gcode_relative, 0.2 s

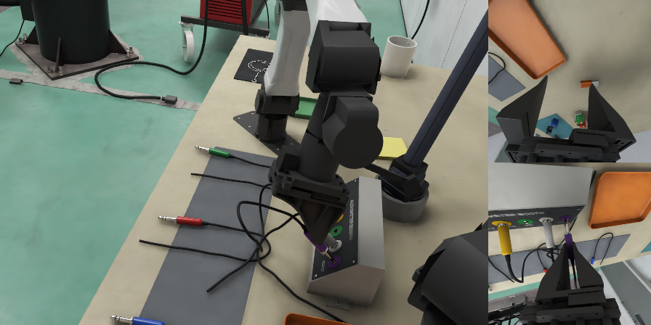R 265 40 101, 31 6 -95, 55 80 23, 12. L 398 298 129, 1 1 -100, 1 100 1, 75. Camera 671 328 582, -52 -60 -61, -80 60 9

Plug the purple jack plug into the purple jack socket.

T1 G91 G1 X-1.9 Y2.7 Z-3.7 A0.1 B0.0 C0.2 S1.8
